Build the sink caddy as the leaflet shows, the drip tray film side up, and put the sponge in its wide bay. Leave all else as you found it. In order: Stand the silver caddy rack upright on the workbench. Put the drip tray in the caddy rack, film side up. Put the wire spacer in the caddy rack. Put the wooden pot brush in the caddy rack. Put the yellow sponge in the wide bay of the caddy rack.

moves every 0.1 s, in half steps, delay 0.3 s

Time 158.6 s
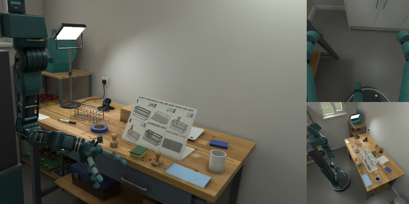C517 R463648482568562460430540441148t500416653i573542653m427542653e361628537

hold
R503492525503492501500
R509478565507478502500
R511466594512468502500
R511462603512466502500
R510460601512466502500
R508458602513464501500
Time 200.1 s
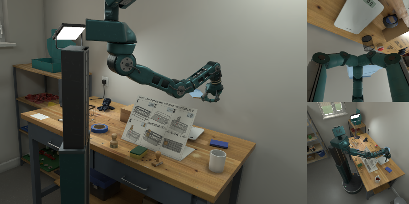C517 R587608643477581553414457527000t500494637i505503638m491505636e533579586

B496500512
B493500522
R496498501 B489500532
B487499541
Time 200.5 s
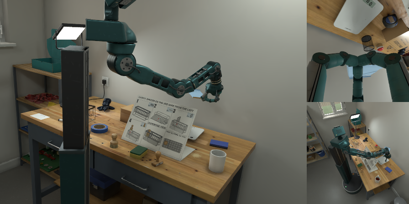C517 R587608643476581553414457527000t500494637i505503638m491505636e533579586

R495498504 B484499550
B482499557
R498498501 B479499563
R497498499 B477498569
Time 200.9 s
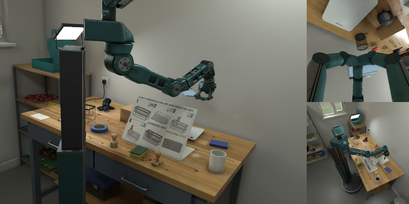C517 R575608653472581551412457520000t500494637i505503638m491505636e526579592

B475498576
B474498580
B473498584
B472497587
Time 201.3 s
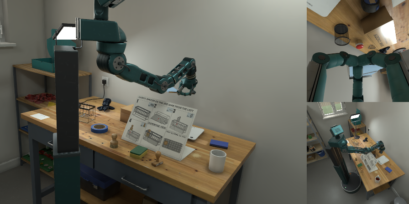C517 R546608672464581546410457504000t500494637i505503638m491505636e508579603

R499498498 B471497589
B471497589
B471497587
B471497586
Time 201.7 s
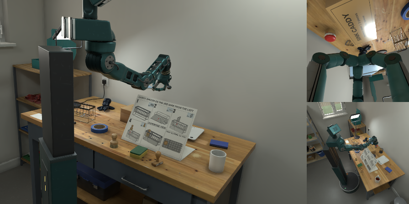C517 R503608690454581536411457484000t500494637i505503638m491505636e482579614

B471497583
B473498580
B475498576
B476498572
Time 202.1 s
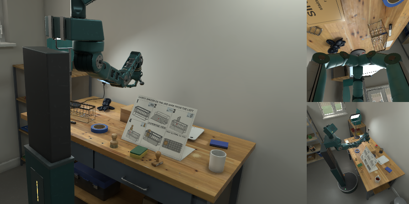C517 R452608696447581523418457462000t500494637i505503638m491505636e451579618

B478498567
B480498559
R504498500 B483499551
B485499543
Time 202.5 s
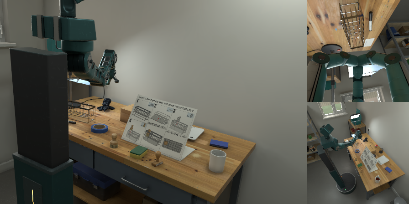C517 R413608692443581513427457447000t500494637i505503638m491505636e424579614

B488499536
B491499528
R503500501 B494499519
B497499510
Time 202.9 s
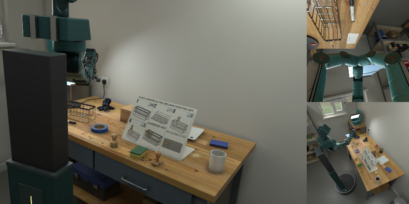C517 R379608682442581502438457434000t500494637i505503638m491505636e407579609

R505502502 B504499505
B515499507
B528500514
B541500523
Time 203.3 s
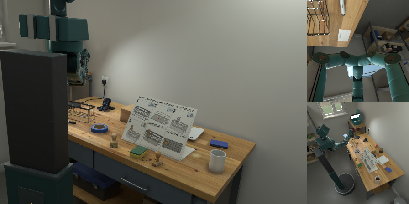C517 R368608678442581499442457431000t500494637i505503638m491505636e400579606

R499504509 B552501528
R497504508 B560501531
B565502534
B567502534
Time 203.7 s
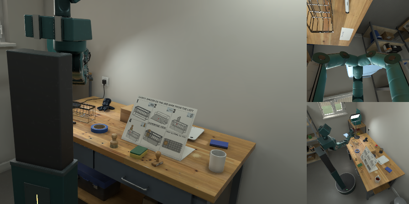C517 R368607685442581498443458429000t500494637i505503638m491505636e401579615

B567502533
B563502530
B556502528
B546502523
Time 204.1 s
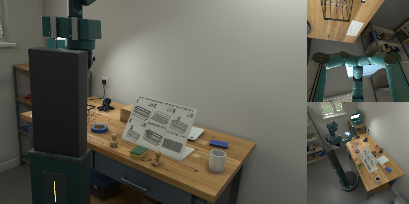C517 R359608708442581493449457425000t500494637i505503638m491505636e398579639

B535501517
R502494493 B522501510
hold
hold
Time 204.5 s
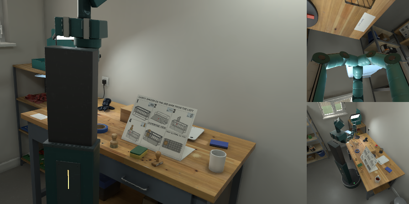C517 R350608727443581488455457422000t500494637i505503638m491505636e394579661

hold
hold
hold
hold
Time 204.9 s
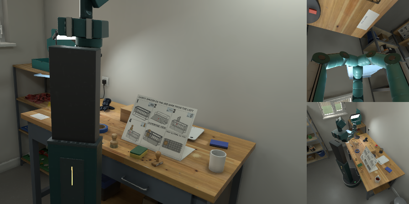C517 R348608731443581487457457421000t500494637i505503638m491505636e393579666

hold
hold
hold
R535518506506508500500
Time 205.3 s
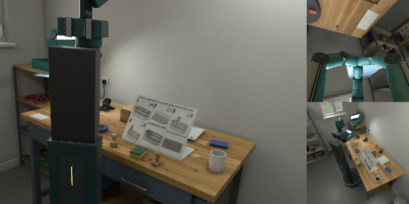C517 R348608730443581487457457421000t500494637i505503638m491505636e393579666

R569540516511516500500
R592554522513520501500
R592548522515520500500
R592546515514520499500
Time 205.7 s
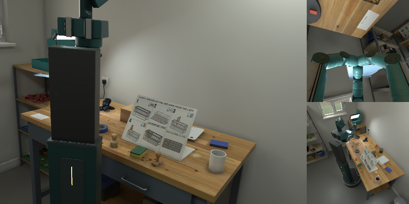C517 R350608731443582490455459421000t500494637i505503638m491505636e394581666

R589546512516522498500
R588546510518522497500
R587546509517520495500
R591548507517518495500
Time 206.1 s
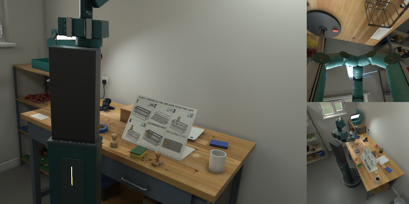C517 R369619736443582506444467424000t500494637i505503638m491505636e404594660

R589550503519516495500
R587554496521514494500
R580558490523512493500
R573564482523508493500
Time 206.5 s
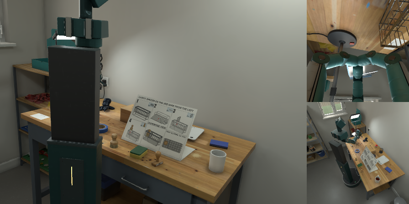C517 R385627738447582522434476429000t500494637i505503638m491505636e412606652

R564570472522504491500
R554574462522500491500
R543572457522498491500
R527546470516498496500
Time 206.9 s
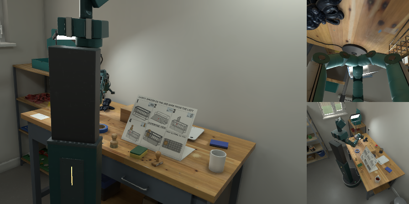C517 R404641737455579541426492433000t500494637i505503638m491505636e418616639

R510518487
hold
R499500503500500500500
hold
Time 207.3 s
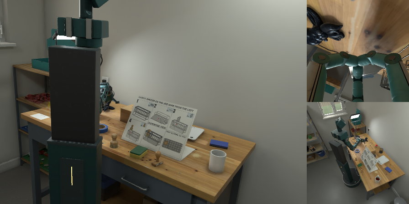C517 R413654729459576551426505432000t500494637i505503638m491505636e421625624

hold
hold
R499500498
hold
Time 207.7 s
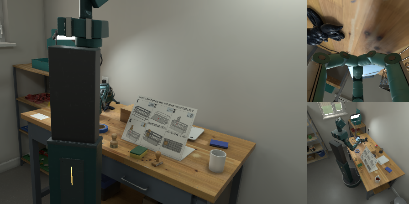C517 R413654730459575551427506432000t500494637i505503638m491505636e421625623

hold
R498502494499498498500
R494508485498498494500
R489512478497498493500
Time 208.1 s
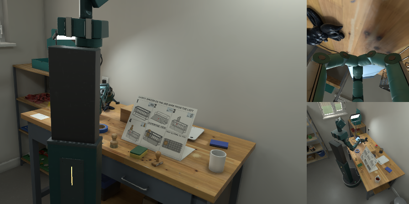C517 R413654730459575551427506432000t500494637i505503638m491505636e421625623

R489512478498498494500
R490512480499498496500
R493512481499498496500
R495508487
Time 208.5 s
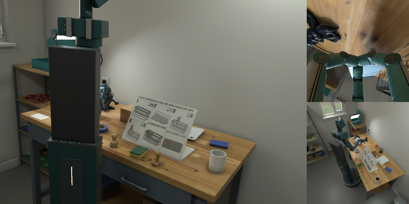C517 R412656727461578550428508431000t500494637i505503638m491505636e420625621

R497504493
hold
hold
R500500500
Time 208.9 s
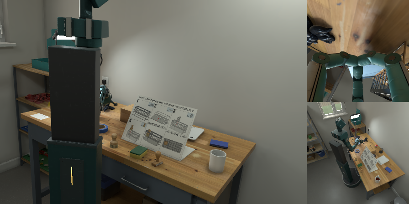C517 R411658723463579549429509431000t500494637i505503638m491505636e419627618

R498504494499502503500
R496506489
R494508485499502503500
R494510485496502501500
R492514486494500502500
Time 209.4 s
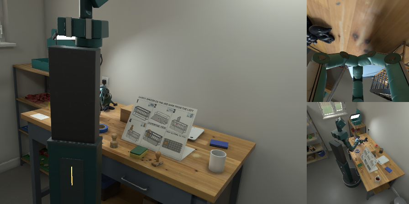C517 R410658723463579549428509431000t500494637i505503638m491505636e419627618

R492516486493500503500
R492520486488500507500
R494520485484500508500
R493518483481500507500
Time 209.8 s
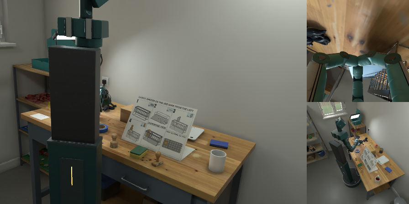C517 R409661720462580547427506432000t500494637i505503638m491505636e419627616

R492516480483500507500
R489516477485500506500
R491514478487500505500
R494508485
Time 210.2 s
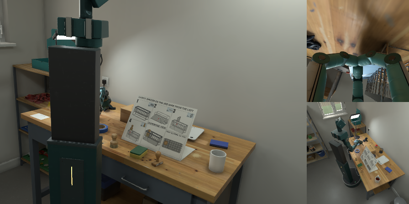C517 R408665717459582539427496431000t500494637i505503638m491505636e419627617

hold
hold
hold
Rt500509494i484491487m512493492
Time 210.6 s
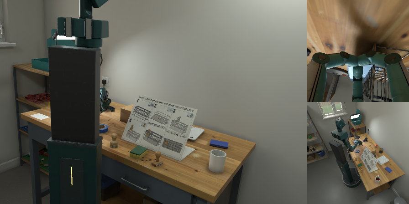C517 R406667713456584532427488432000t500494637i505503638m491505636e419627617

Rt500482514i509505512m490506514
Rt500442520i552530519m452527521
Rt500432515i567539512m444532516
Rt500444501i559534500m447531503
Rt500472495i529517494
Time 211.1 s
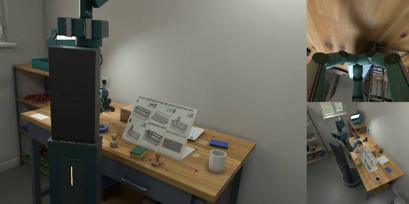C517 R406667712456584532427488432009t500486645i508505645m487507643e419627617

Rt500488497i528516490
Ri527516489
Ri528516487
Ri525515488
